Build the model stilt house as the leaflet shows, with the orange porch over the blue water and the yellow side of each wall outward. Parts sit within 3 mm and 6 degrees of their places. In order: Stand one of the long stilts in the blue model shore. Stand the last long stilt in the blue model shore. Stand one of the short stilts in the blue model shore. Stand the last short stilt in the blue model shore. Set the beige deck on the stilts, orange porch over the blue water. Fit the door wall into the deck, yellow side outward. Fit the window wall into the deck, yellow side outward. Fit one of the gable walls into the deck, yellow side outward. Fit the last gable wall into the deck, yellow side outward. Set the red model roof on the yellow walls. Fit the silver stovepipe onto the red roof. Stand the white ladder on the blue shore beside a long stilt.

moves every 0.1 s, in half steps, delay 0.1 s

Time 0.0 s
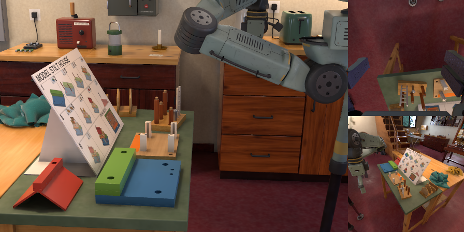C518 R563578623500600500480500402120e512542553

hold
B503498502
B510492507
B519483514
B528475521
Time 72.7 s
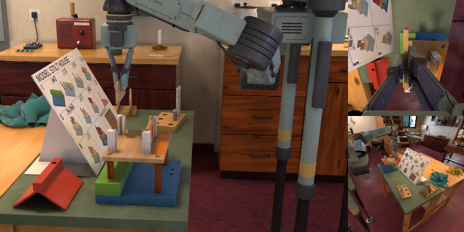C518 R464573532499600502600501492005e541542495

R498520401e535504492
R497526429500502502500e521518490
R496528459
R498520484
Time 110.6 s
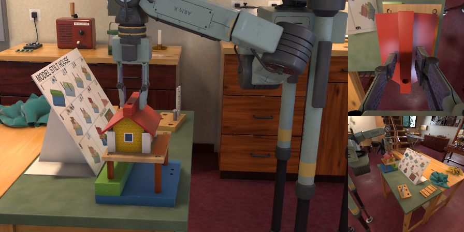C518 R474577512499600500600501491034e558544492

R500462502
R505452525500504500504
R515464564500510500500
R520480593498516500500
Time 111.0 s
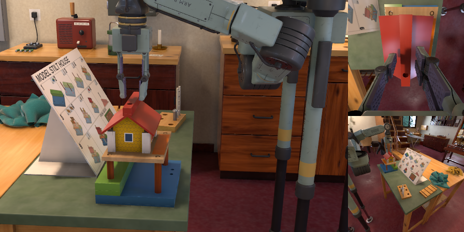C518 R474571514499600500599501490035e557540493

R523494603500518498500
R525504607500518498500
R525508607502518500500e481482510
R523510605502520500500e473486509
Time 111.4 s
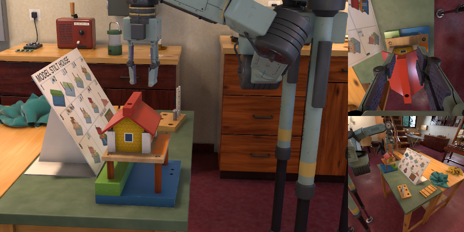C518 R479569535500600499597500477038e554537495

R523514609502520498500e453498507
R523518607502518498500e443502508
R523518605502518500500e436502511
R525518605502518500500
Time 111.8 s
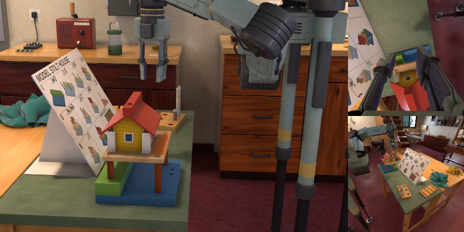C518 R484572558500600499593500464038e546535497

R523520603502518498500
R523522603502518498500e420492532
R521524605502518500500e408502536
R523526605502520500500e396510547
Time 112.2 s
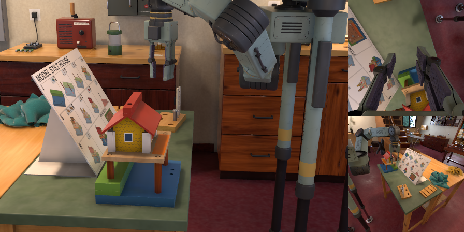C518 R489576580500600499588500452038e531532503

R523526605502518500500e395510557
R523530603502518498500e392516569
R523532605502518498500e395514579
R521536601502518500500e400522586
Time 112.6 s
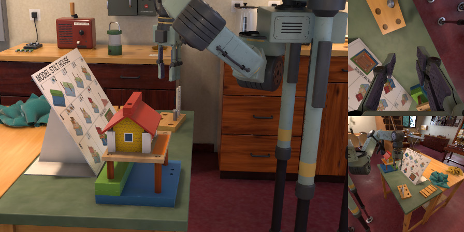C518 R494582603500600499580499440038e508534515

R520540597502518500500e410526591
R518542580502514500500e435518578
R512540558502510500500
R505528529
